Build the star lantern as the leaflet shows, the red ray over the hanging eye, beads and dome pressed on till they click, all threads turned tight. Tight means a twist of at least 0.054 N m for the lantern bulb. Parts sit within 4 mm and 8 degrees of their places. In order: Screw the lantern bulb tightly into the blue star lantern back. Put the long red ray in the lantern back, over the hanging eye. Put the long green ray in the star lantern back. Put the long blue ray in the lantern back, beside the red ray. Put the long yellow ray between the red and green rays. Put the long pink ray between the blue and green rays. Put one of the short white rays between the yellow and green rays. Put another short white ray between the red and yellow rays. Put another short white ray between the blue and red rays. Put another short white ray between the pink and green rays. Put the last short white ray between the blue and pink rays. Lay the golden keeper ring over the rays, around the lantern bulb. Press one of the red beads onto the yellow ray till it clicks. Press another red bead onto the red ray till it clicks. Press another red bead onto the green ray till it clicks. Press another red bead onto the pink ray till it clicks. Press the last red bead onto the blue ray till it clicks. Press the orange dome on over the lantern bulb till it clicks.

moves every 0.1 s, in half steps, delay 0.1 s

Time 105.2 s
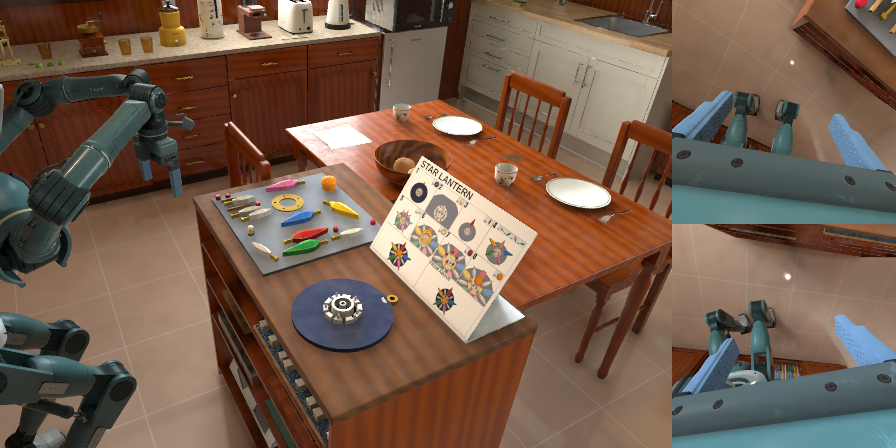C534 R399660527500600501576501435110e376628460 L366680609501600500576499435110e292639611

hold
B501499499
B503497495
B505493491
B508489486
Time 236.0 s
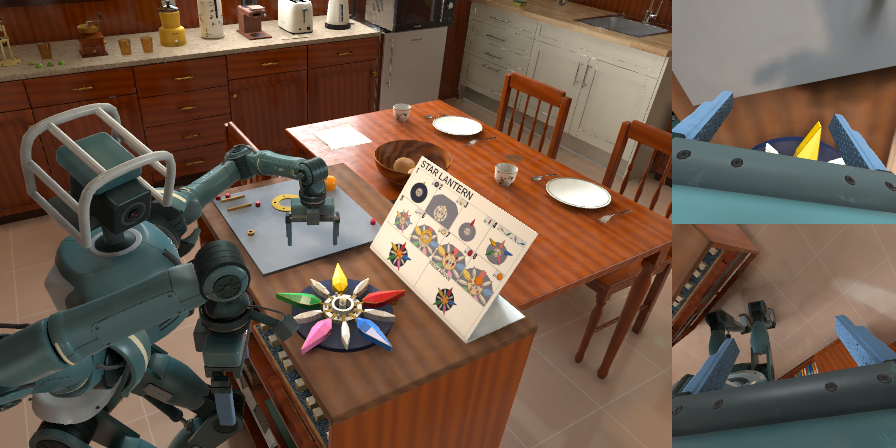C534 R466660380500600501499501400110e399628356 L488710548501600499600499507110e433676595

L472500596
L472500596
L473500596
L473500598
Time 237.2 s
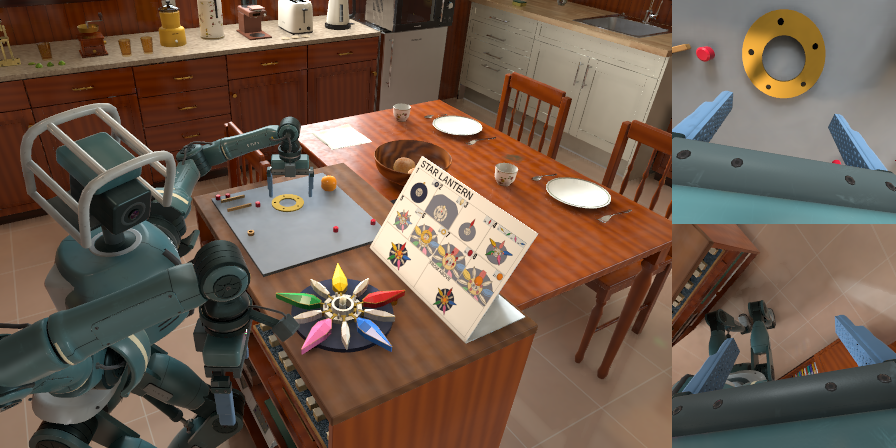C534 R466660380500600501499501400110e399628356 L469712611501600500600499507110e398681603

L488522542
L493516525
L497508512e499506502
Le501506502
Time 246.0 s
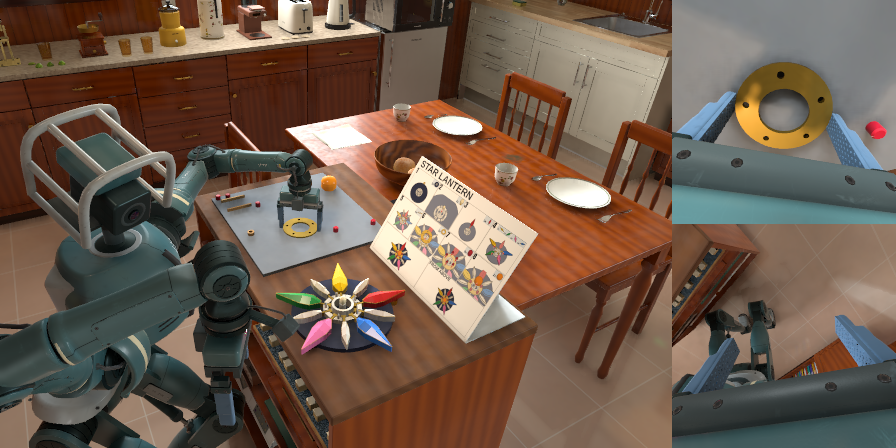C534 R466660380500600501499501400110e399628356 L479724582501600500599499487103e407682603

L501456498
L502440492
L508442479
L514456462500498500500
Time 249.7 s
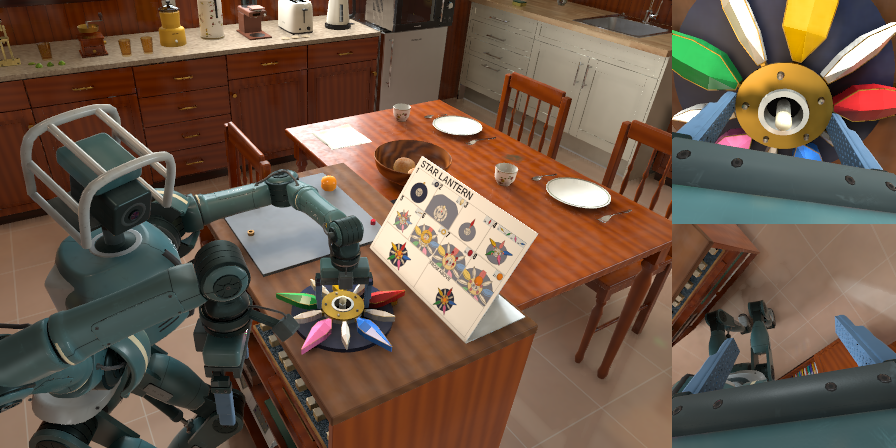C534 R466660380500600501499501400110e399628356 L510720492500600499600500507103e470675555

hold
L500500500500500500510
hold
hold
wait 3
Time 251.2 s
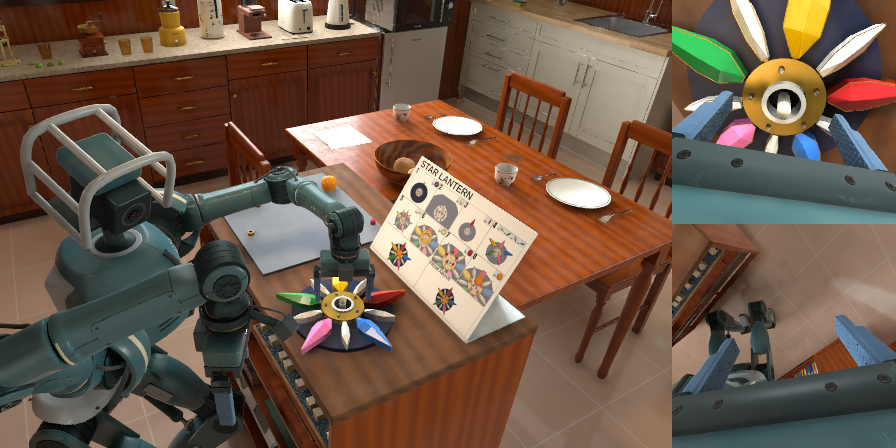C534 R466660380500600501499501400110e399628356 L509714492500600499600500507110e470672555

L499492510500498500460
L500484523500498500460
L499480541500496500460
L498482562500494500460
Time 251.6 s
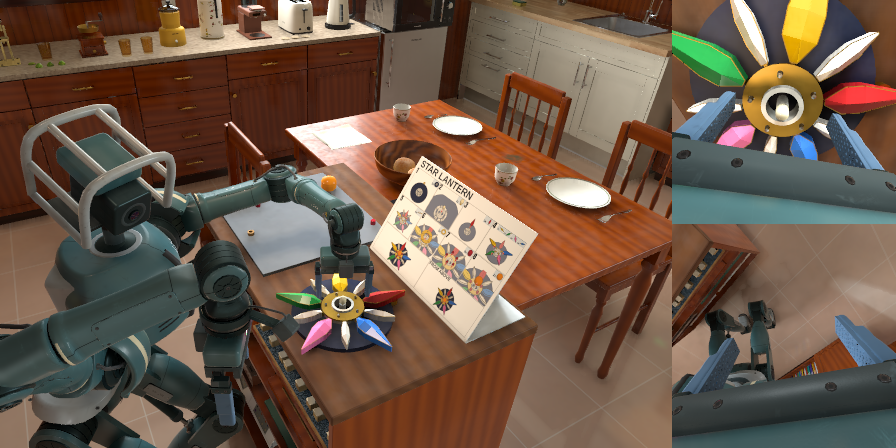C534 R466660380500600501499501400110e399628356 L509712495500600499600500509096e468671558

L496488582500492500460
L495496594500492500460
L495500600502490501460
L495502602502490501466
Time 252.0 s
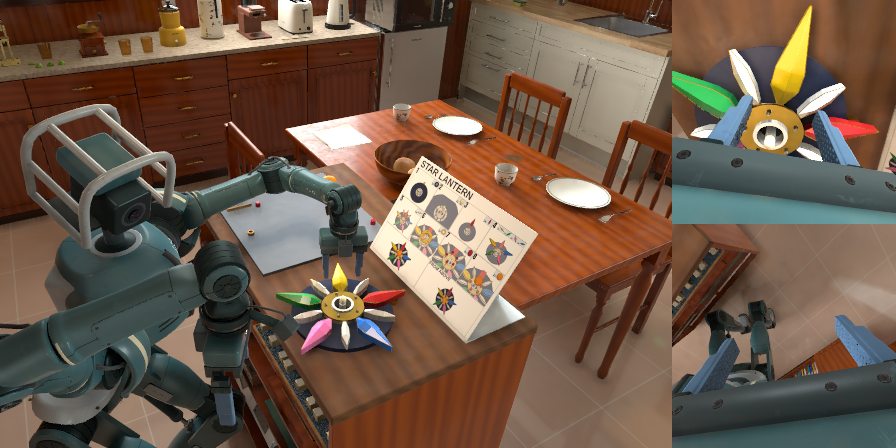C534 R466660380500600501499501400110e399628356 L509709514501600499599499515060e460672572

L495500602500490500500
L497500603499490502500
L497500603499490502500e452498545
L495500602500490500500e451500543
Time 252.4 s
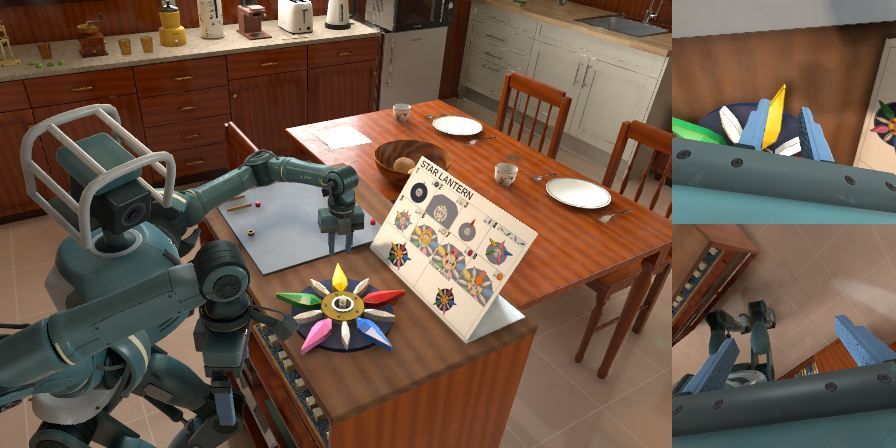C534 R466660380500600501499501400110e399628356 L508710537500600499597500522030e449673584

L495498602502490501500
L495502602502492501500
L495504600500492500500
L496508598500490500500
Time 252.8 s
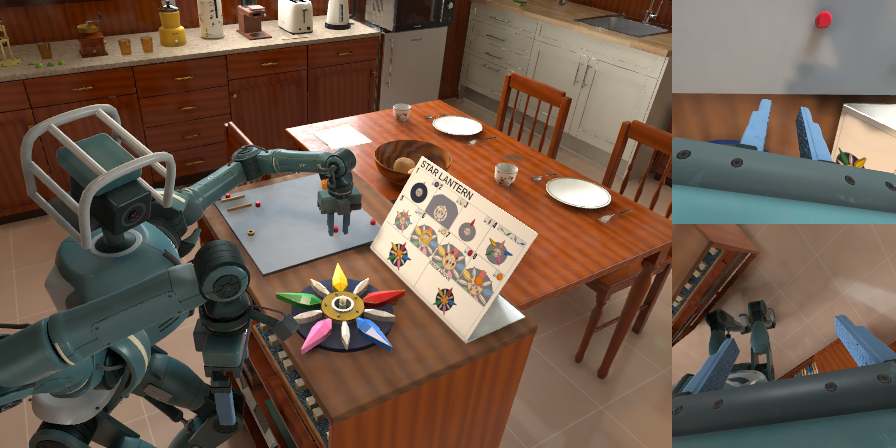C534 R466660380500600501499501400110e399628356 L506710560500600500596500529030e439675591

L498516584502492499500
L497522565502494499500
L499522543500496500500
L499516525500498500500
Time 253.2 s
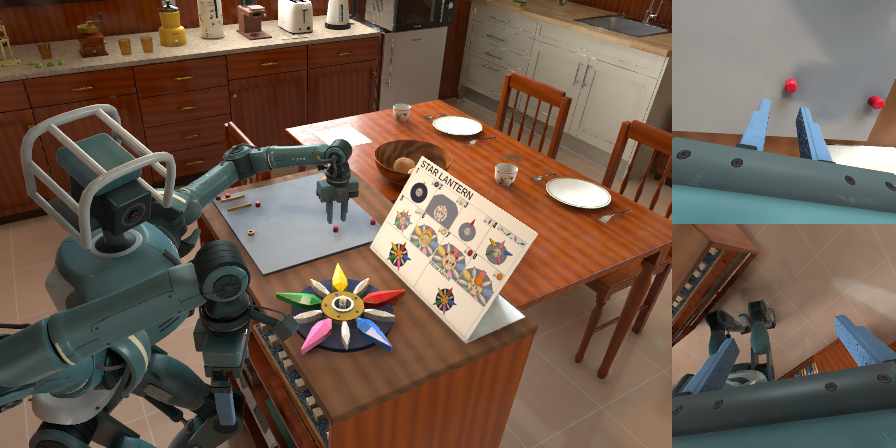C534 R466660380500600501499501400110e399628356 L505713577501600500594500535030e434677594

L499508510
L499502502
hold
hold
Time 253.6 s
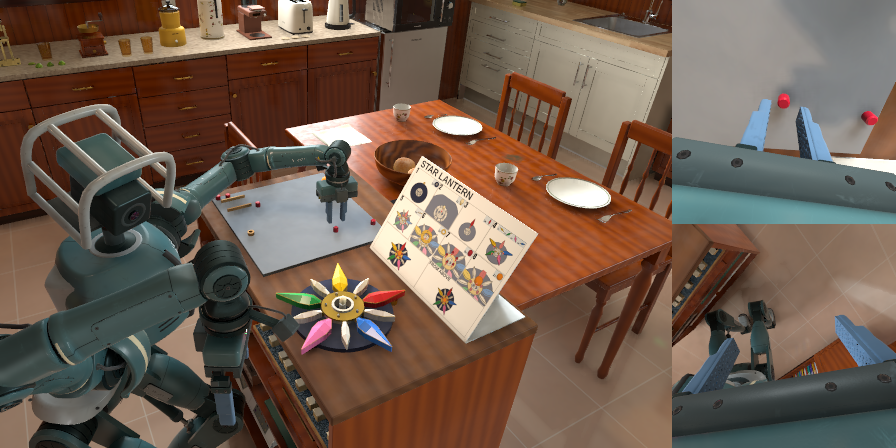C534 R466660380500600501499501400110e399628356 L505715580501600500594499535030e433678595

L500514500
L501528498
L500534500
L500532500
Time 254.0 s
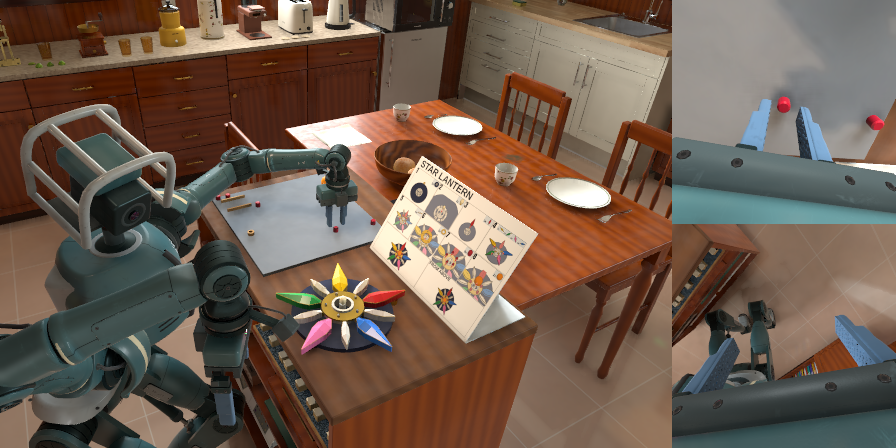C534 R466660380500600501499501400110e399628356 L506720579501600500594499535030e433679595

L500524500
L500514500
hold
hold
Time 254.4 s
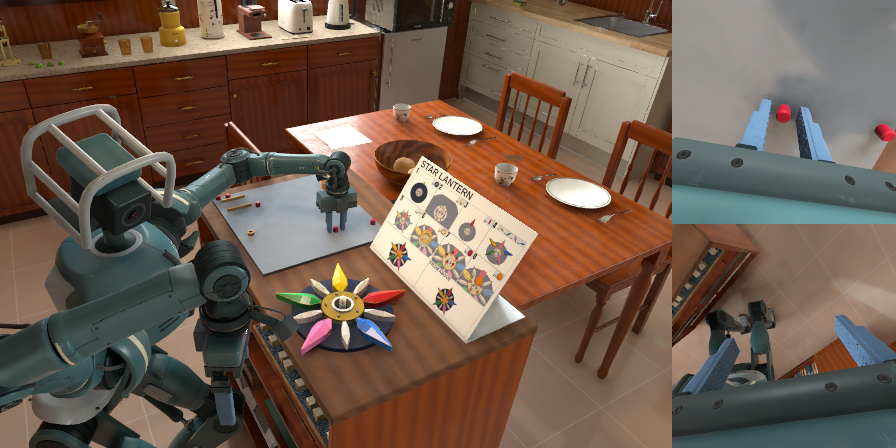C534 R466660380500600501499501400110e399628356 L506724579501600500594499535030e433680595

L500500500
hold
L500500500500500500470
hold
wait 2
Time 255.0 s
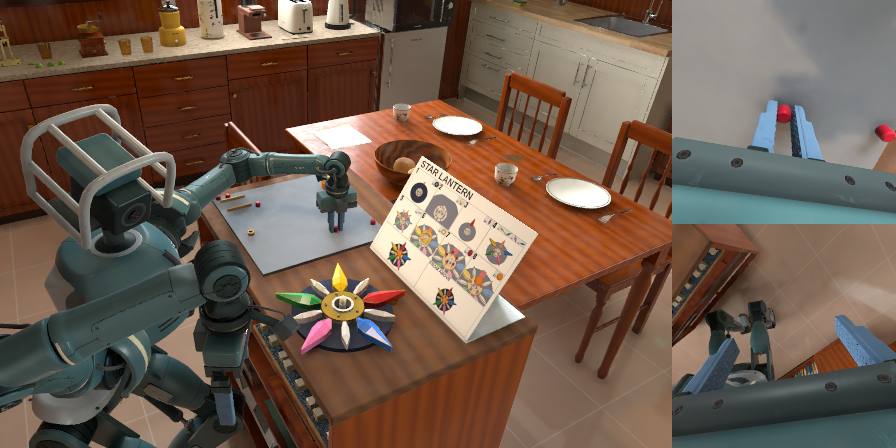C534 R466660380500600501499501400110e399628356 L506724579501600500594499535015e432680595

hold
hold
L500490500
L500478500
L501460498
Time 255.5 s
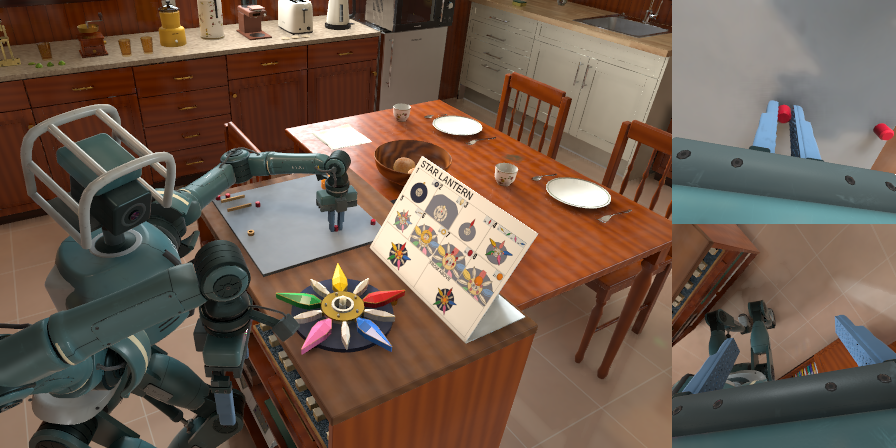C534 R466660380500600501499501400110e399628356 L505721579501600500594499535015e433680595

L500446494499498502500
L501446482e513474491
L501454467e513478491
L500472446
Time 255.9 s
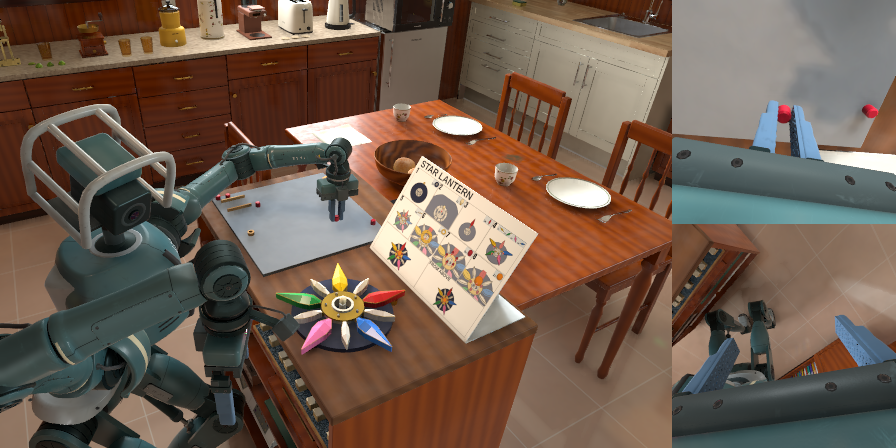C534 R466660380500600501499501400110e399628356 L505710575500600500593500536015e435675593

L501490428
L499498413
L499500404
L500500401
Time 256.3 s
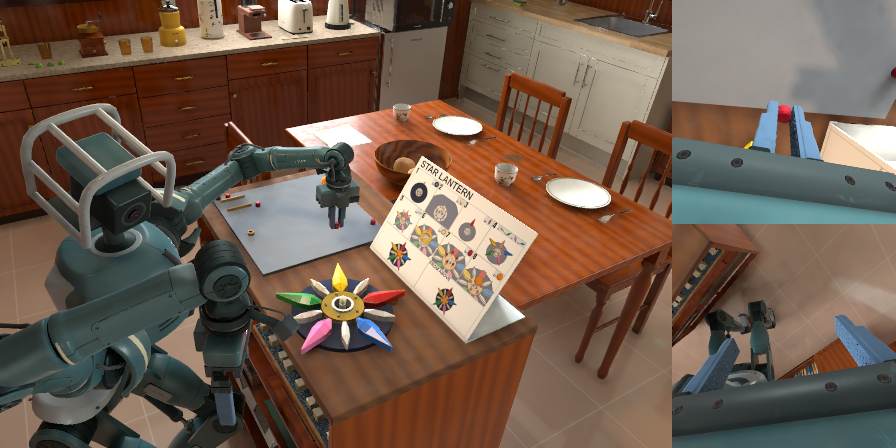C534 R466660380500600501499501400110e399628356 L505709557500600500593500536015e441675590

L500500401500498500500
L500500401
L500500401e542488462
L500500401e540488459
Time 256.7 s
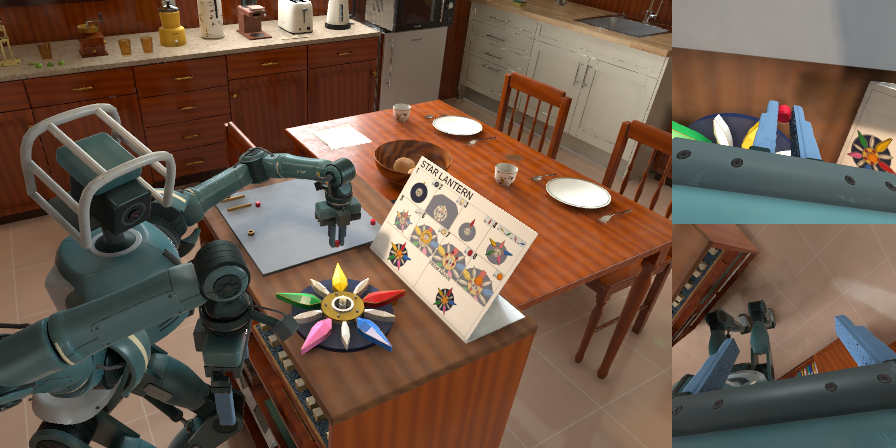C534 R466660380500600501499501400110e399628356 L506709534500600500593500537015e451673582

L500500401e542488453
L500500402
L501500407500498500500
L501506419
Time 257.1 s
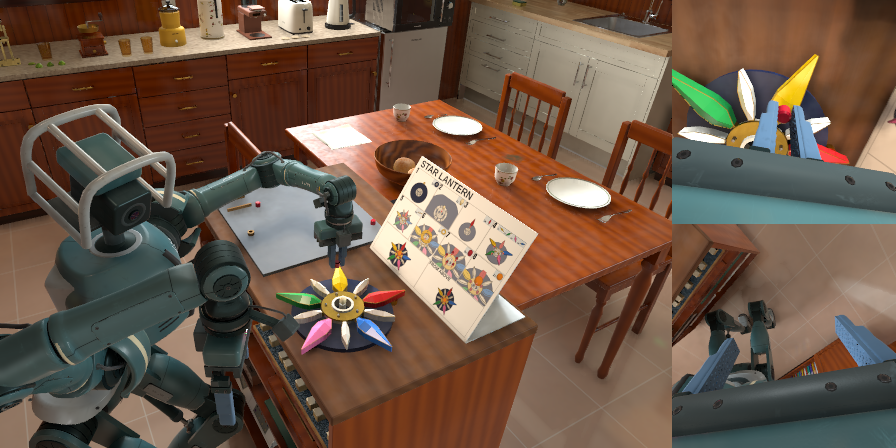C534 R466660380500600501499501400110e399628356 L506709512499600500593500537015e461671570

L501510436
L500510456
L499508475
L499506489
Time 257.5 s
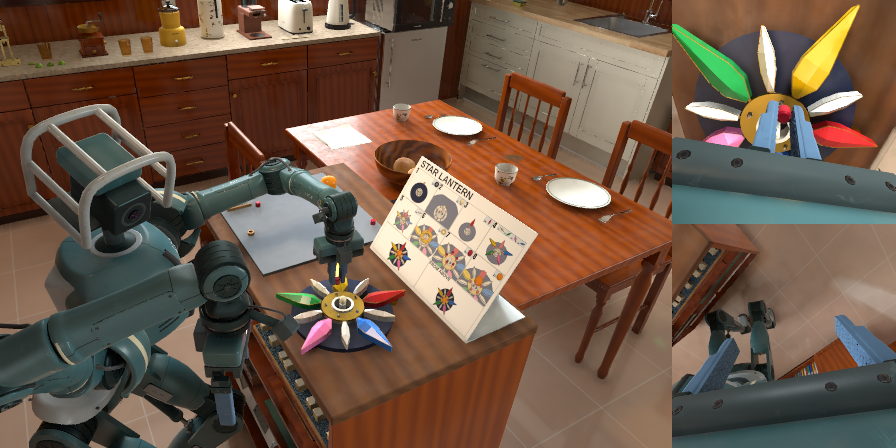C534 R466660380500600501499501400110e399628356 L506711502499600500593501538015e465671563

hold
hold
hold
L500510500
L500522500
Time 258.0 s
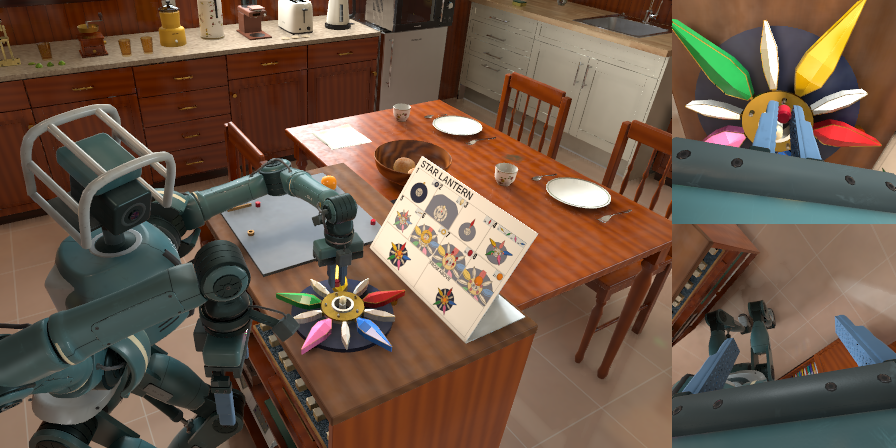C534 R466660380500600501499501400110e399628356 L505711502499600500593501538015e465671563

L500528500
L500528500
L500524500
L500522500
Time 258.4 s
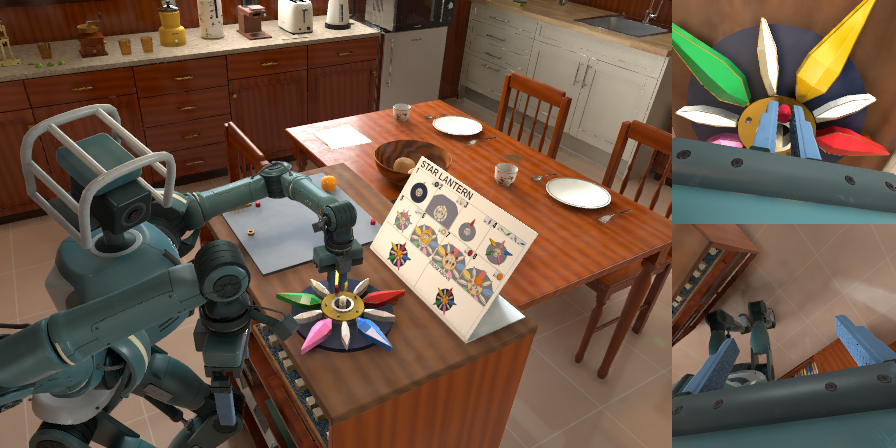C534 R466660380500600501499501400110e399628356 L505717501499600500593501538015e465674564

L500520500
L500522500
L500528500500500500500
L500530500
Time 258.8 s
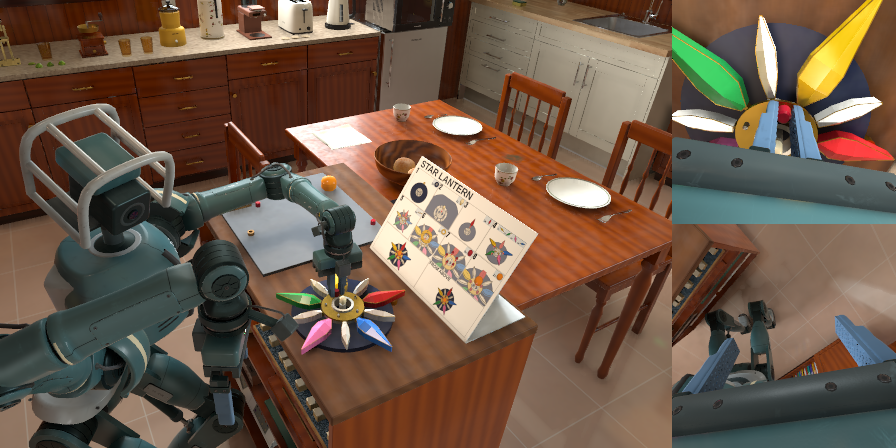C534 R466660380500600501499501400110e399628356 L506719501500600500593500538015e465675564

hold
hold
L499514502
L499504502
L499498502
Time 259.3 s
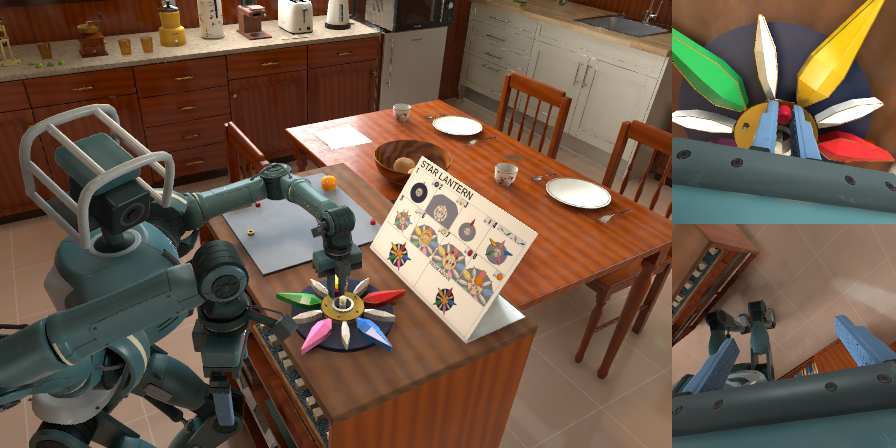C534 R466660380500600501499501400110e399628356 L506719501500600499593500538015e465675564

L500496500
hold
hold
L500496500500500500511
hold
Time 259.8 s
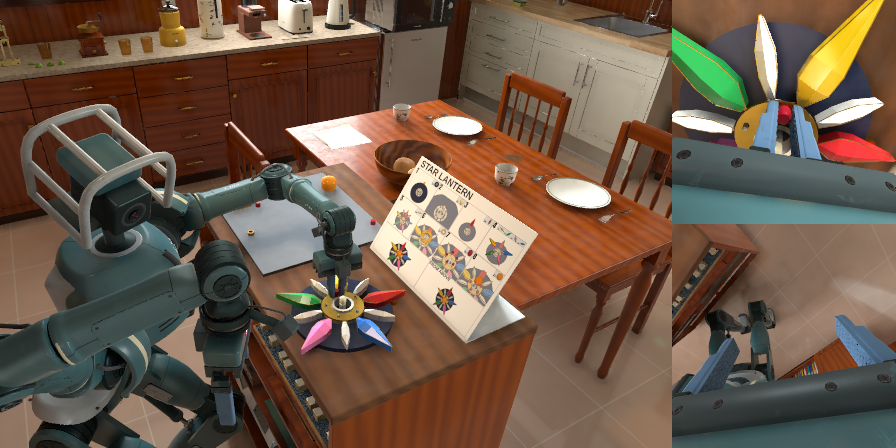C534 R466660380500600501499501400110e399628356 L506719501500600500593500538015e465675564

hold
L500500500
hold
hold
L500490500
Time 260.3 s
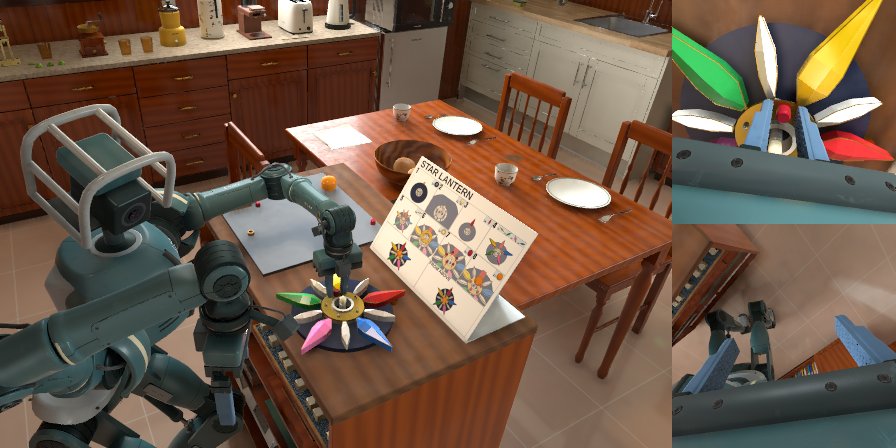C534 R466660380500600501499501400110e399628356 L506719502500600500593500538026e465675564

L500478500
L501466502
L502460509
L506470522502504501500
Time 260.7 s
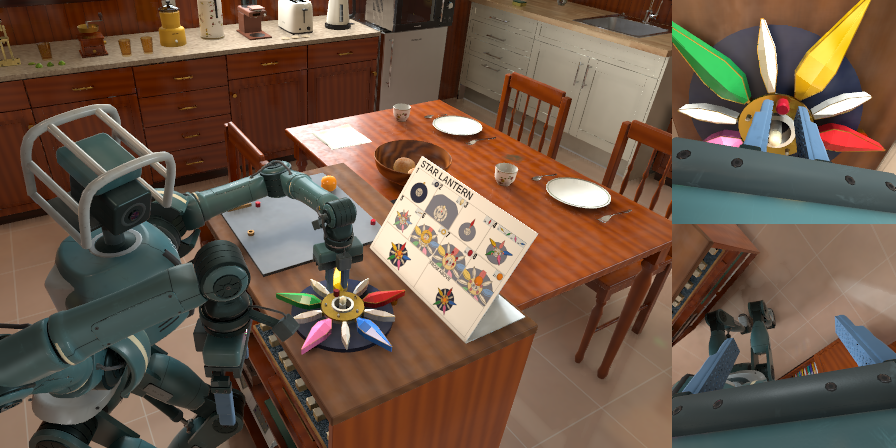C534 R466660380500600501499501400110e399628356 L506712502500600500593500538026e465672564

L512484541504508501500
L518494561504510501500
L524498579504514501500
L525500592506516502500
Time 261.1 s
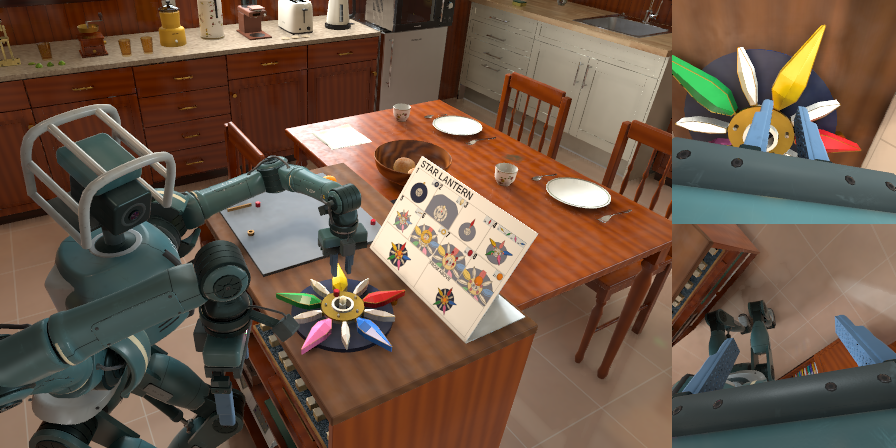C534 R466660380500600501499501400110e399628356 L510709515500600502595499530026e462671569

L525500598508516502500
L524500600508518502500
L522500600508518502500e476494529
L522500600506518502500
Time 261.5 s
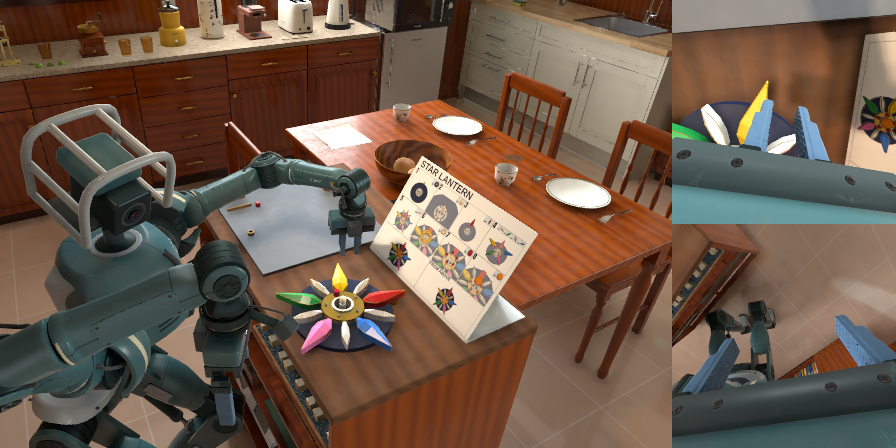C534 R466660380500600501499501400110e399628356 L515709538499600508599500517026e456671576

L524500600506518500500
L524502600508516500500
L526500601508516500500
L529498599506518500500
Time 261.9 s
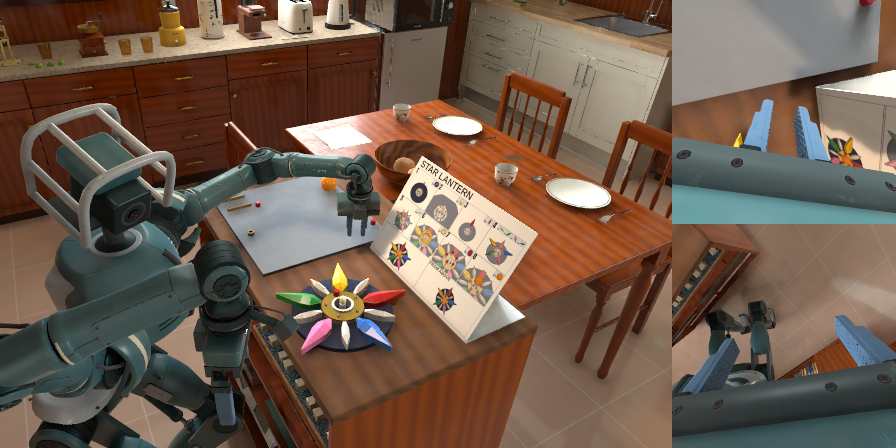C534 R466660380500600501499501400110e399628356 L521709560500599513600500504026e452672580

L532500596506518500500
L537504593509518498500
L540508588509518498500
L540514573506514500500
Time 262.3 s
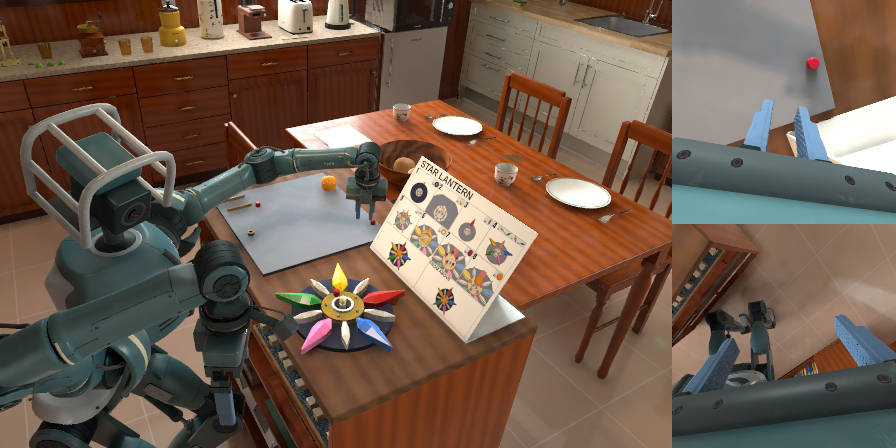C534 R466660380500600501499501400110e399628356 L528710581502598518600499490026e454671579

L535520555504510499500
L525520536505508497500
L517516519
L509508507501502498500
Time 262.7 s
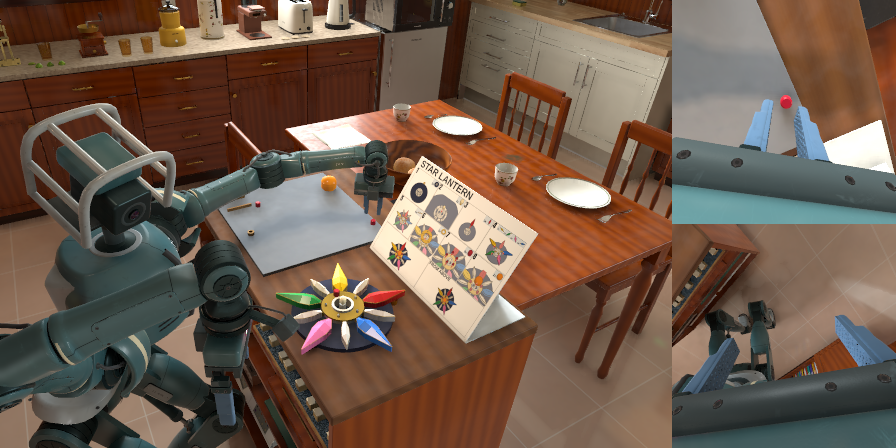C534 R466660380500600501499501400110e399628356 L534714591504598521599499485026e458673575

hold
L500500500
hold
L500502500500500500504
L502514499
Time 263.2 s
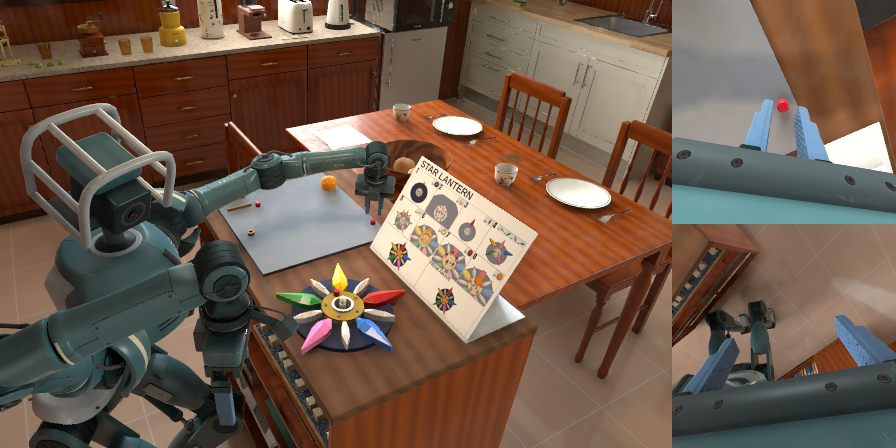C534 R466660380500600501499501400110e399628356 L534714591504598520599499484026e458673575

L502526499
L500534500
L499532502
L500524500
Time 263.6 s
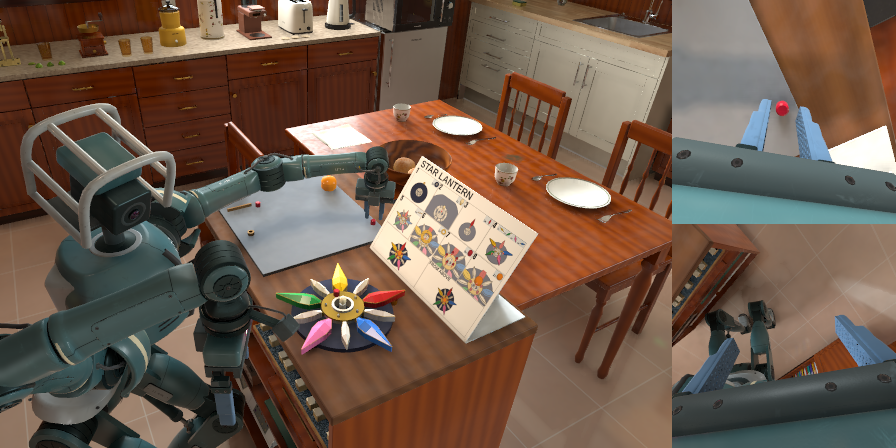C534 R466660380500600501499501400110e399628356 L534720591504598520599499484030e457676576

L500514500
hold
hold
hold
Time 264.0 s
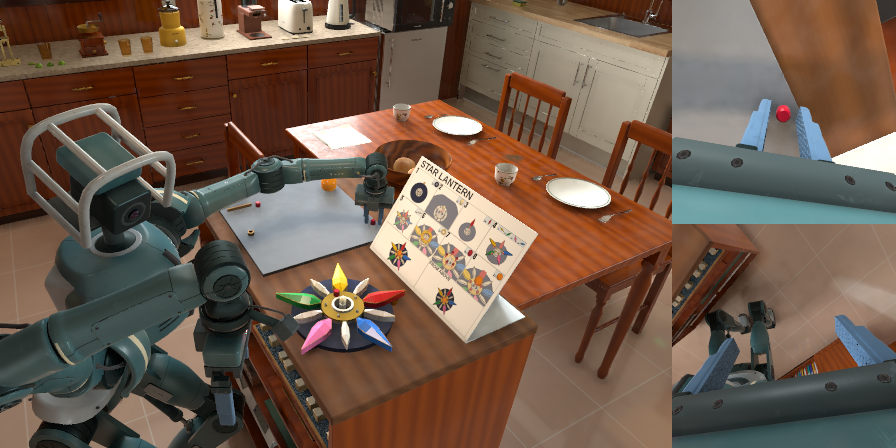C534 R466660380500600501499501400110e399628356 L534723591504598520599499484030e457677576

L500500500500500500470
hold
hold
hold
hold
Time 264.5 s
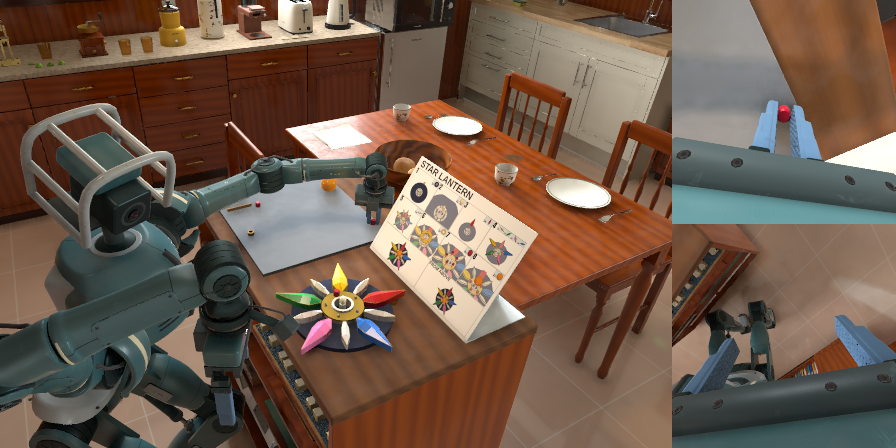C534 R466660380500600501499501400110e399628356 L534723591504598520599499484015e457677576

hold
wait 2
L500490500
L501476498
L499456496
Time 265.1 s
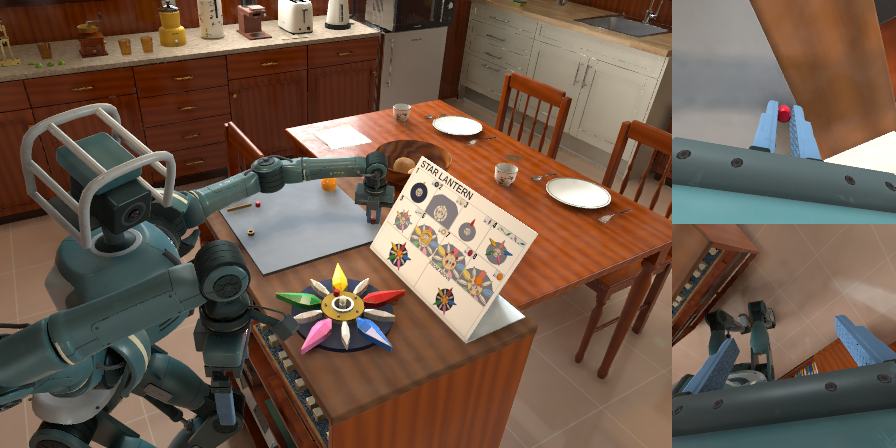C534 R466660380500600501499501400110e399628356 L534721591504598520599499484015e457675576

L498442493
L491446481502504501500
L483458464502510501500
L476476444499514502500
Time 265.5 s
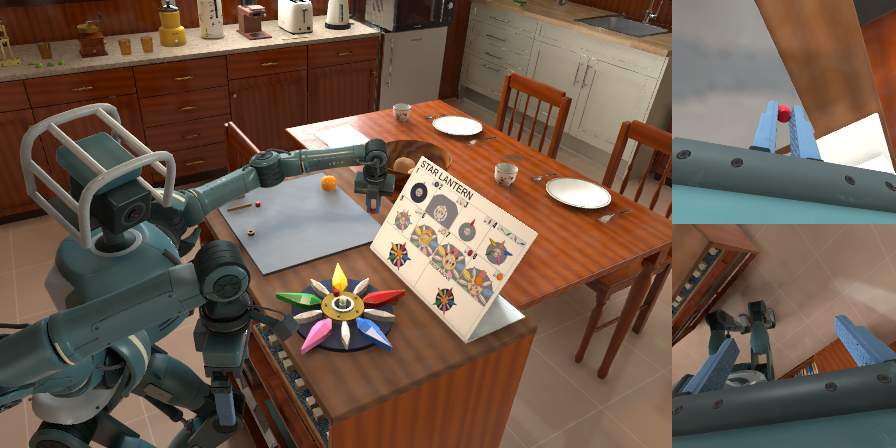C534 R466660380500600501499501400110e399628356 L532709586505598521598499480015e456671577

L471492424498518501500
L473498410500520500500
L475500402500522500500
L481500397498522501500e506496493
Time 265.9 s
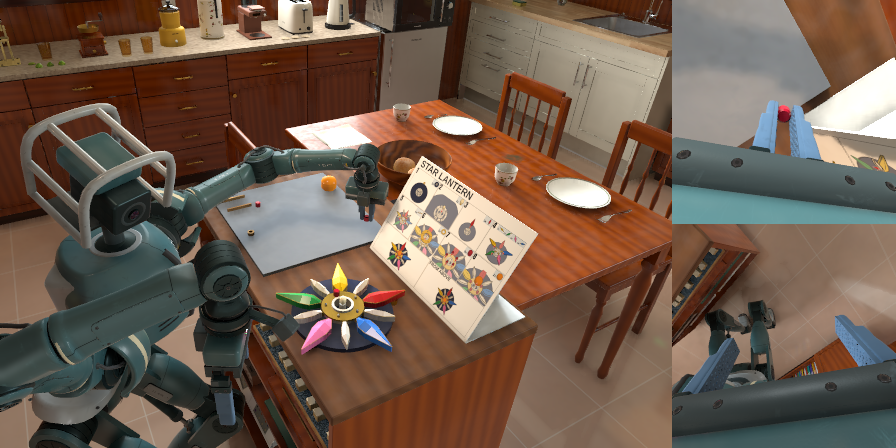C534 R466660380500600501499501400110e399628356 L526708567509597520594499466015e452671580

L485502396498522501500e512492485
L487502395499522502500
L489500395499522502500
L491500396498524499500
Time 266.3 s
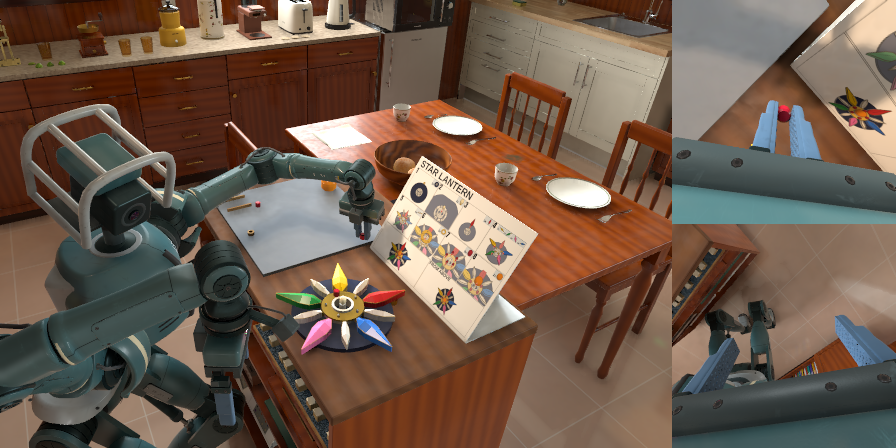C534 R466660380500600501499501400110e399628356 L523708544511598518587500450015e457670575

L491502396498524499500
L489500397500522500500
L489500397500522500500
L488500399499522502500
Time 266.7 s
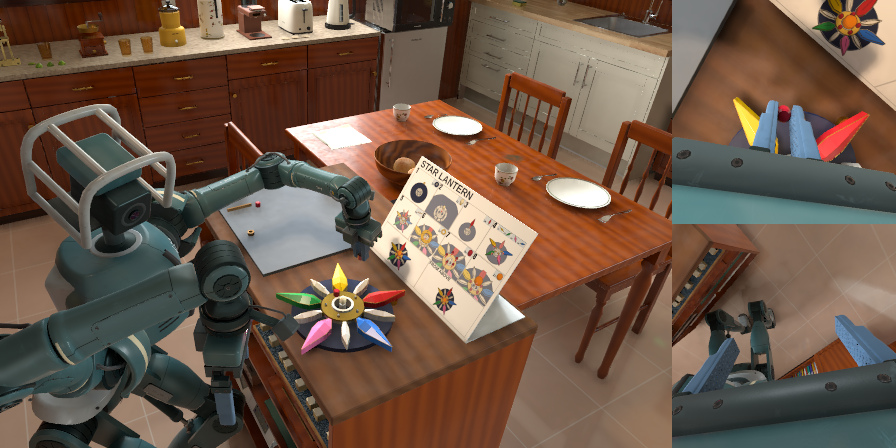C534 R466660380500600501499501400110e399628356 L521708521514598516576499436015e463669566

L487502403499522502500
L488506416498518499500
L489508433498514499500
L493510457500510500500
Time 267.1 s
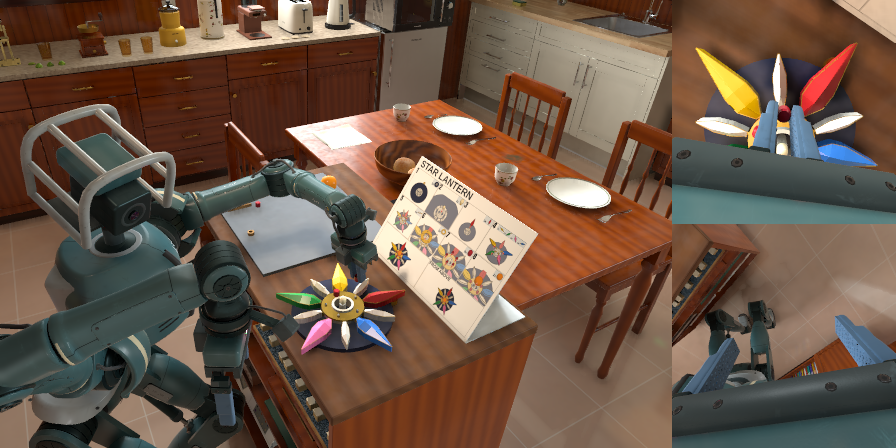C534 R466660380500600501499501400110e399628356 L518709502516598514567499425015e468669556

L496510476500506500500
L499506489
L499502498
hold
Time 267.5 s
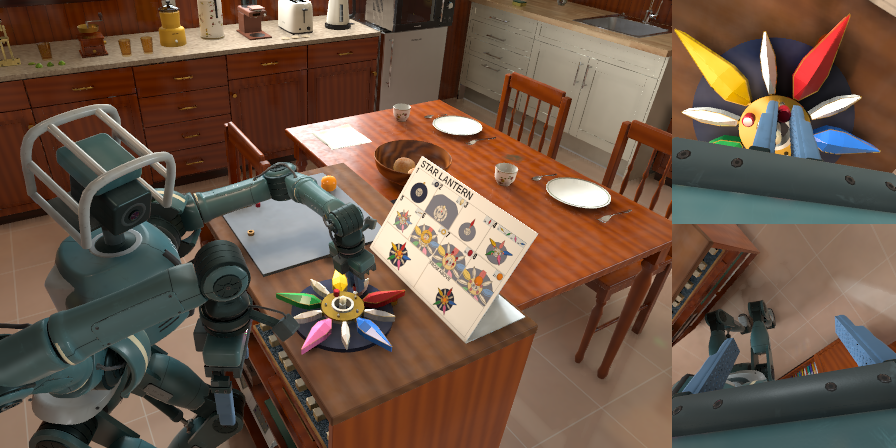C534 R466660380500600501499501400110e399628356 L518710498516598513565499424015e469669554

hold
L500510500
L500522500
L501528502
L501526502
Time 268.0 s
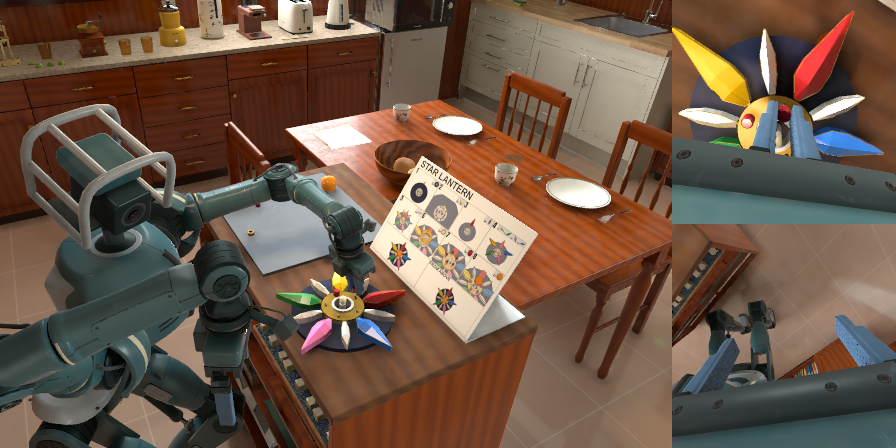C534 R466660380500600501499501400110e399628356 L518714498516598513565500424015e469671554

L500524500
L500522500
L500520500
L500522500
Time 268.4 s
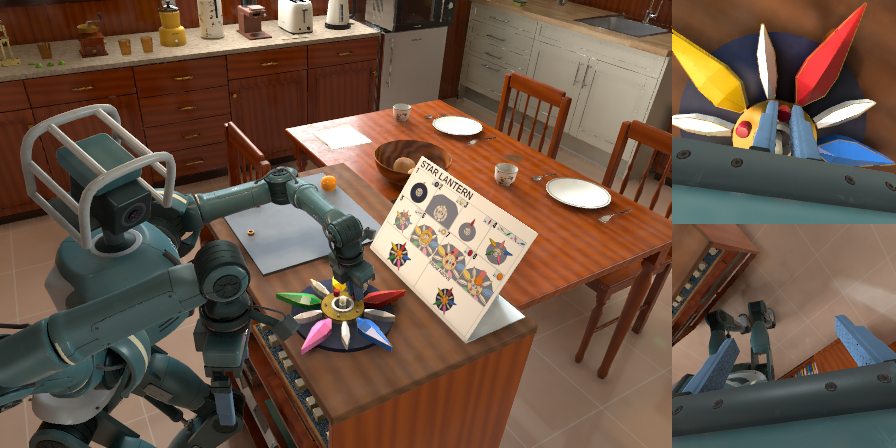C534 R466660380500600501499501400110e399628356 L518718499517598513565499424015e469673555

L500528500
L500528500
L500528500
hold
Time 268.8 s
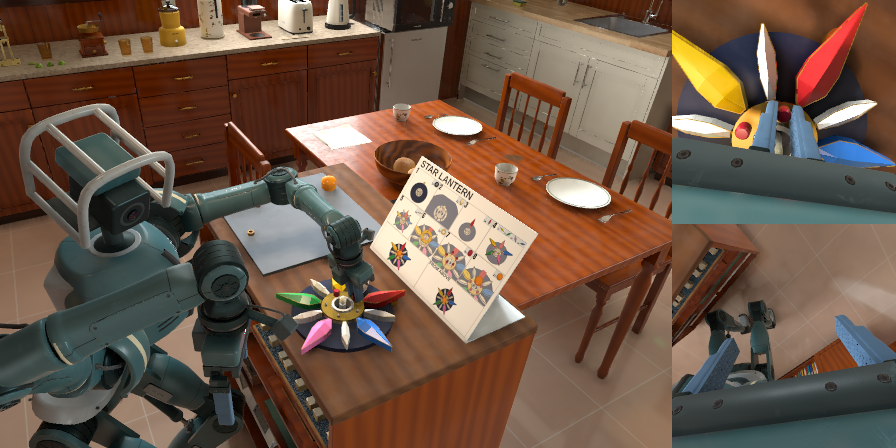C534 R466660380500600501499501400110e399628356 L518719499518598513565499424015e469673555

hold
L500514500
L500504500
L500498500
L500496500
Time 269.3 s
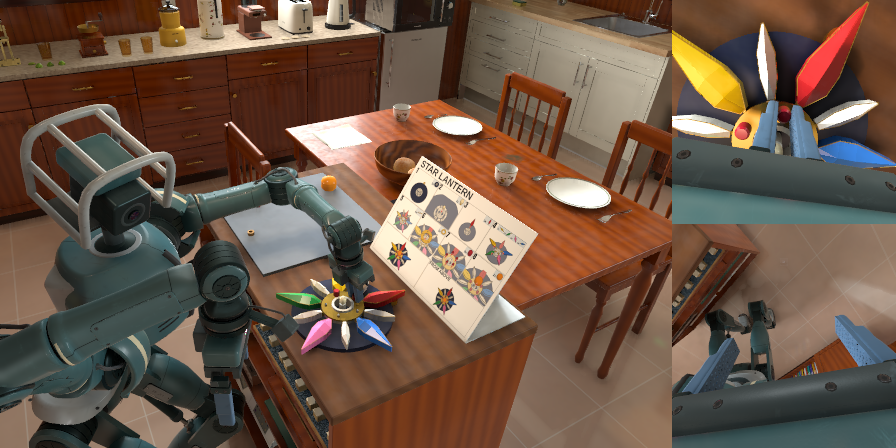C534 R466660380500600501499501400110e399628356 L518719499516598513565499424015e470673555

hold
hold
L500494500500500500511
hold
hold
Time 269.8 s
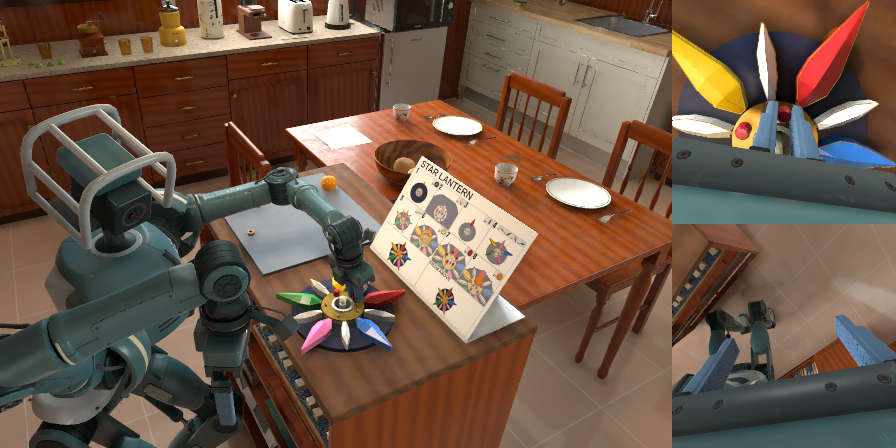C534 R466660380500600501499501400110e399628356 L518718499516598513565499424022e469673555

hold
L500502500
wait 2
L500492500
L500480500
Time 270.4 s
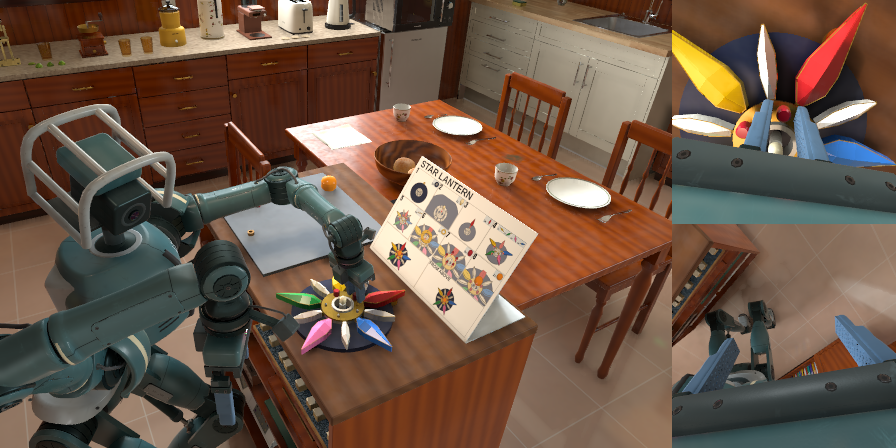C534 R466660380500600501499501400110e399628356 L518718499516598513565500424026e469672555

L499466502
L496460505500496500500e496476501
L486470519500488500500e489480516
L478486535499480502500
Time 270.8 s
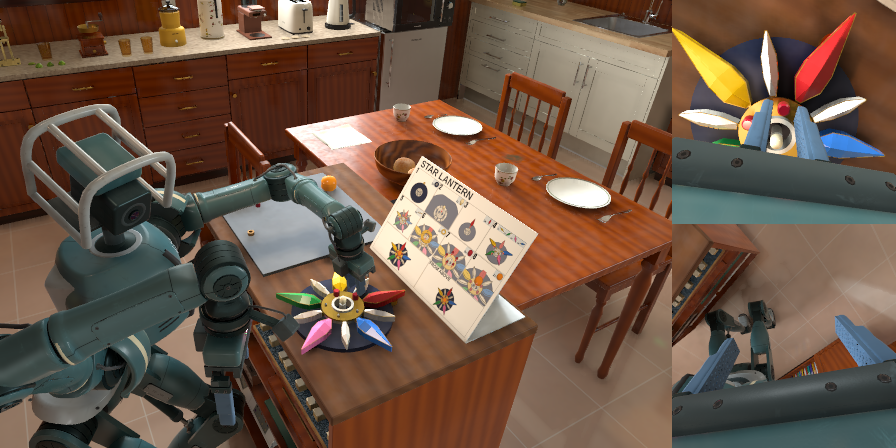C534 R466660380500600501499501400110e399628356 L517710500516598513567499425026e468668556

L467496553498472501500
L457498567498462501500e462484564
L447500579497456503500e454482568
L444500584495452503500e449500573
